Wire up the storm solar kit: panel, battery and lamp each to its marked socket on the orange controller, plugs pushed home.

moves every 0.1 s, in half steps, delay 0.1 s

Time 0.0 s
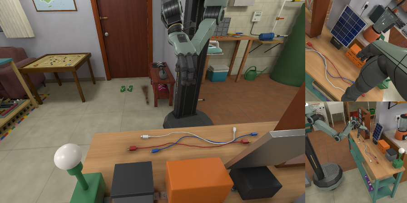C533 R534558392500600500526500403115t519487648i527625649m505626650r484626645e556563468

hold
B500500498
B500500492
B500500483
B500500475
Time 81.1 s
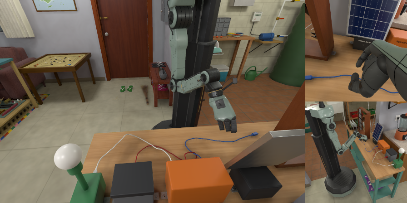C533 R595619374542591499489504401010t522536629i523577630m508552589r487548580e544612474

R599518520497472490500
R589526519496476493500
R574534518496478493500
R554538515497484495500
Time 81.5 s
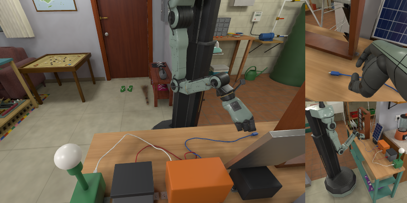C533 R615623379546589505509501400010t522536629i523577630m508552589r487548580e546612474

R539536512500490496500
R522524506500496496500
R508510502
hold
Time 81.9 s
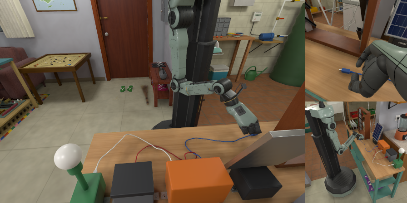C533 R623629381548588508516500401010t522536629i523577630m508552589r487548580e546612475

R500500500
hold
R516510496500494500500
R536522491500486500500
R542532490500482500500
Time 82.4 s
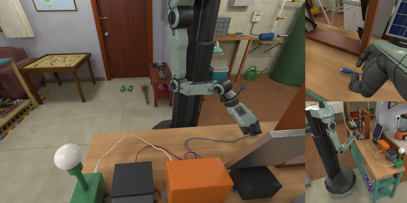C533 R625631381548587509519500402010t522536629i523577630m508552589r487548580e548611473

R535538492500484500500
R518534495500490500500
R506526499
R500516500
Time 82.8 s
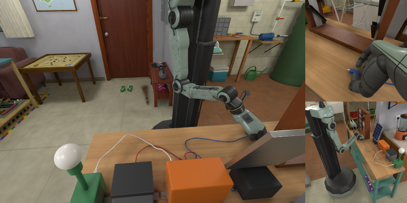C533 R631638379546588514529501404010t522536629i523577630m508552589r487548580e550611470

hold
hold
hold
Rt499504500i500496500
Ri501495500
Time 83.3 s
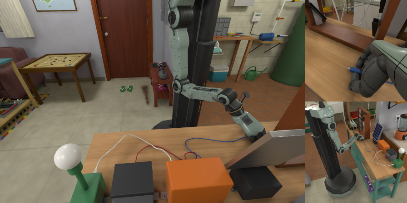C533 R632640379546587514529500404009t523536629i523577630m508552589r487548580e549611471

Ri501495500
Rt500502500i501495500
Ri500495500
Rt499502500i500495500
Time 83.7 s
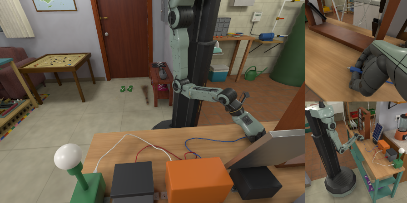C533 R632640379546587514529500404002t523540629i524569631m508552589r487548580e549611471

Rt500499499i500499499
Rt500502499i501498498m500500498r500500498
Rt500504498i501496497m500500496r500500496
Ri501497498
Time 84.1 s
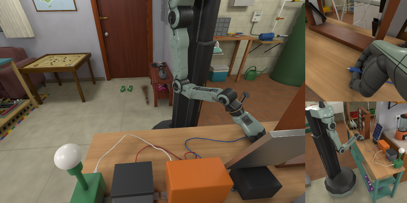C533 R632640379546587514529500404001t523540628i525568630m508552587r487548578e549611471

Rm500500496r500500496
Rt500501500i500499500m500500496r500500497
Rm500500496r500500497
Rm500500497r500501497
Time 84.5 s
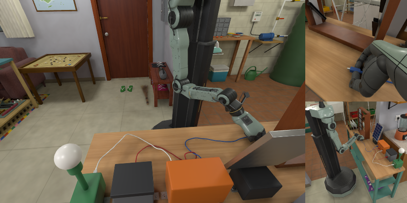C533 R631640379546587514529500404001t523540628i525568630m508552583r487548574e549611471

Ri500498499m500501498
R500492500m500501498r500501498
R500480500499502498500i500499499r500501499
R497468499496510497500t500501500r500501500
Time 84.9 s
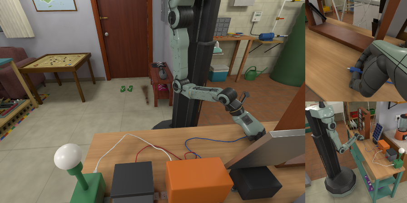C533 R631638379547587514528500404002t523540628i524569630m508553579r487550571e549611471

R492462498498518497500t500503499i501497499m500500501
R485460494498524497500
R478460489497528495500
R471464482499532494500t500504499i500496499m500500499r500500499
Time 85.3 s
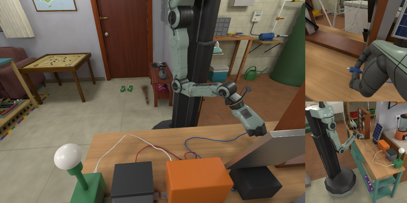C533 R629630378550586505513498401002t523540628i525568630m508553580r487550571e549611473

R465468478500534496500i500496498m500500497r500501498
R462472478500534496500t500505499i500495498
R461474476500534496500t501505498i501495497m500501497r500501498
R460478474501534497500
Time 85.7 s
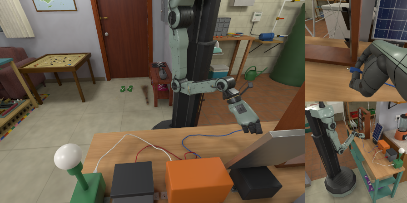C533 R620622372554584489484497401001t522541628i524568631m508554577r487551569e548612475

R459480472501534497500t501506498i501493497
R459484472503534496500
R457486473503534498500
R457490472503534498500
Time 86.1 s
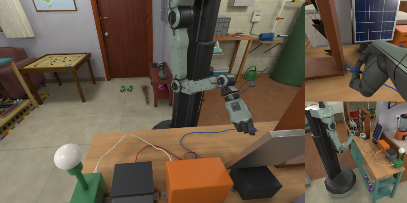C533 R611618365551583477459500409001t522541628i524568631m508554576r487552568e549611473

R458496471505534497500
R458502471506534499500i501494497r500500499
R458506471506534499500t501505498i501495497
R460512470508534498500
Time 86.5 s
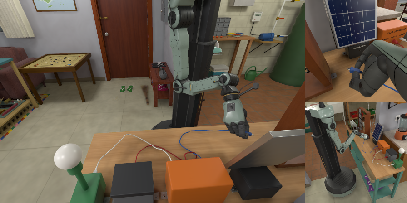C533 R602618359547582468439504421001t522541628i524568631m508554576r487552568e550611470

R461518471509534500500
R462520473509532500500
R465524474511532499500t500506498i501494497
R469524478509530500500t500505498i501495497
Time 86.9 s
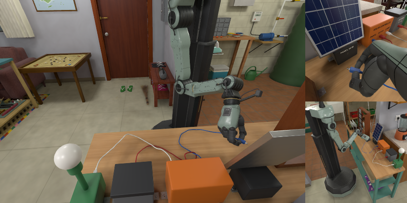C533 R593622352540584463421511440001t523541628i524568631m508554576r487551567e553609464

R474524482509526500500i501494497
R480520484508520498500i501495498
R483514487506516499500t501503499i501497498m500499501r500500501
R489508492503510501500m500499502r500499502
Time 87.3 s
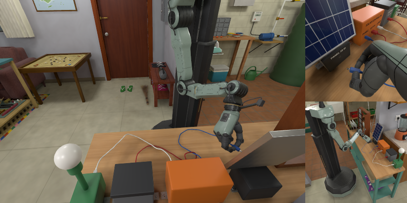C533 R587628348534586462411516457001t522541628i525568631m508554576r487551567e556607457

R497502499501504502500m500499503r500499503
R501500502m500500503r500499503
Rm500500502
R500500500m500500502
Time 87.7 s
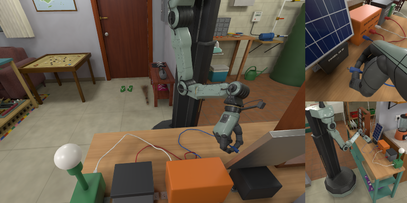C533 R586628348532586461410515459001t523540628i525568631m508553580r487550571e556607457

R502500495500506500500t501506498i501493497r500500501
R502502487500516500500t501510496i502490495m500500499r499500500
R504506482501524502500t501511495i502489494m500500497r500501498
R505506476502530503500t501512495i502488493m500500497r500501497
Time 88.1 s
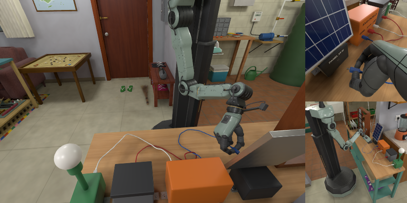C533 R586629346529586459407515467000t523541628i525568631m508553580r486550571e558606455

R504504475500530504500m500501497
R503504477500528504500t502514494i502485492
R504502482501526502500t502516493i502484491r500501499
R503502485501522502500t502511495i502488493m500500499r500501498
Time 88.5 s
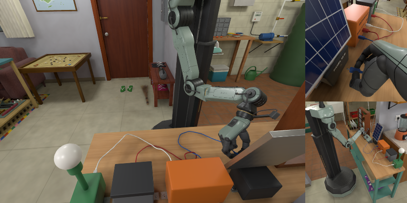C533 R587630340517587454401513489001t522541629i525568631m508554576r486551568e564602446

R503502485501514502500
R502500487500508500500
R500498488500504500500
R500500491500502500500
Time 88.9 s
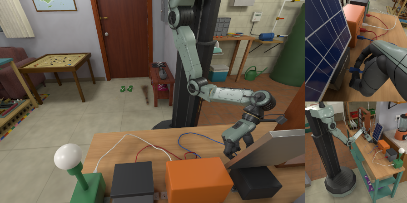C533 R587630337511588453401512499000t523541629i526567631m508554576r486552567e568598441

R501500493
R502500495
R502500495500502500500
R501498493500506500500
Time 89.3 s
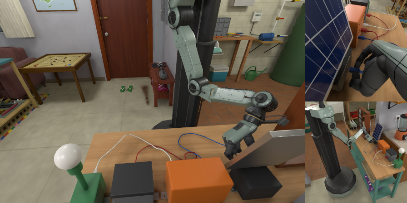C533 R587630336511588453401512500000t523541628i526567631m508554576r486552567e569597439

R501498493500508500500t503513494i501487492r500500501
R501500490500508500500t503515493i501484490
R501500490t504518491i502482488
R500498488t504520490i502480487
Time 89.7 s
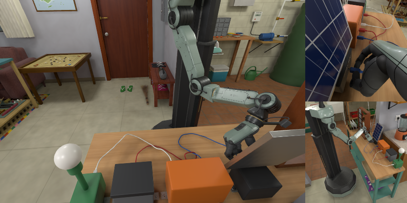C533 R587630335508588453401512505000t522542628i527568631m508554576r486552567e570595437

R501500490t505522488i503478484
Rt506524487i504477483
hold
hold
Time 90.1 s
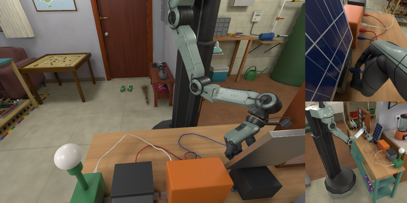C533 R587630334508588452401512505000t521542628i524568631m508554576r486552568e570595436

R501500490
R501500486
R502500483
R503500480
R502500476t505523486
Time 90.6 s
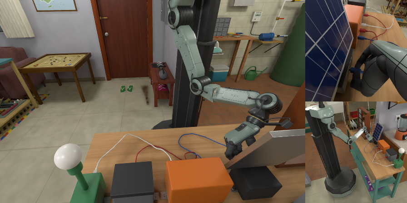C533 R587630334508588453401512505000t520542628i524568631m508554576r486552568e571594435

R502500476
R502502483500500500500
hold
hold
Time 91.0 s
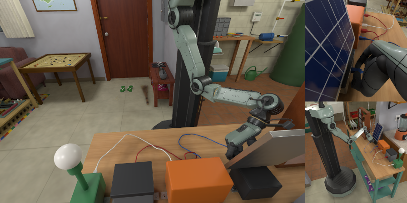C533 R587630332508588452401512506000t520542628i524568631m508554576r486552568e571593434

R503502489
R502502495
R502502499
R500502504
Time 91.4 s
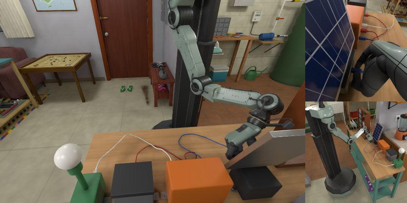C533 R587630333508587452401512505000t520542628i524568631m508554576r486552568e571594435

hold
hold
Rt504518490i504482488
R500502500t501506497i501493497
Rt500499500i500500501
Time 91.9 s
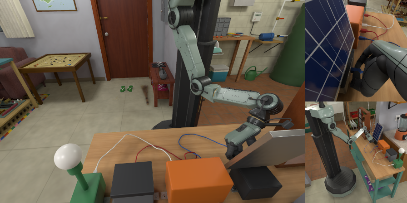C533 R587630333508588452401512505000t521542628i524568631m508554576r486552568e571594435

R501498497i500501500
R501490502t500499500
R499482510t500499500i500501499
R498472524499498503500t500497500i500502499
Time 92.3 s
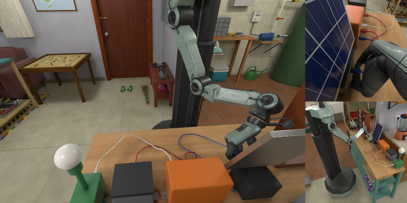C533 R587629333508588452401512505003t520540628i524570632m508554576r486552568e571594435

R497466536498494505500t500494500i499508498m500499504r500498503
R497468543497484511500t501495500i499507499m500499507r500497507
R497472548494476515500t502498501m500500507r500497508
R495474553489472513500m500500507r500499507
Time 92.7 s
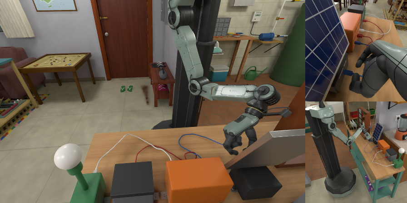C533 R587622340507587452400508498010t521535628i523576630m508553580r486550571e569598441

R495472556484470509500t501501500m500500506r500500505
R492472555480472502500m500499505r500500503
R492474551478474494500
R491478542479478491500
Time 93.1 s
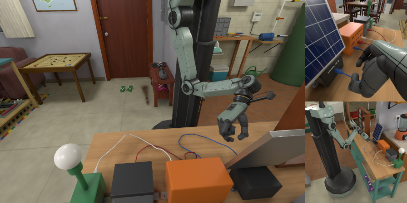C533 R586615353515581443403500474010t522535628i523577630m508552588r486549579e558608462

R494482533481482490500m500500501r500500501
R496482530486488492500
R497482527492492493500
R498488517
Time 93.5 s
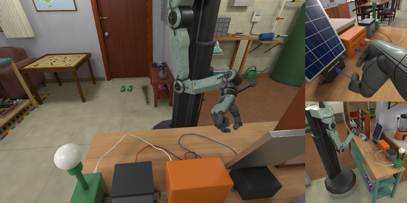C533 R585610361528572436407502463010t522536628i523577630m508552589r486549580e550611473

hold
hold
hold
R473502497496502500500
